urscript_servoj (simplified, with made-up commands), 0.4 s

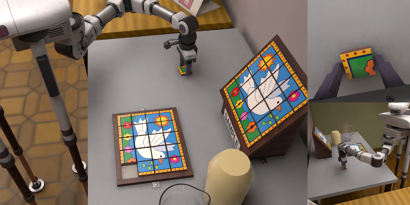R joints -35 93 85 110 85 93 114, 683 -158 20, 0 0 -100, 15 99 0, 59. Torso joints 617. Base. Camera 89 -1083 960, 29 62 -73, 90 -43 -1
servoj([-0.6169, 1.6303, 1.4809, 1.9126, 1.4848, 1.6314, 1.9959])
rq_move(118)
set_torso([0.617])
set_base([0.000, 0.000, 0.0000])

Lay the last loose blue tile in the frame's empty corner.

rq_move(148)
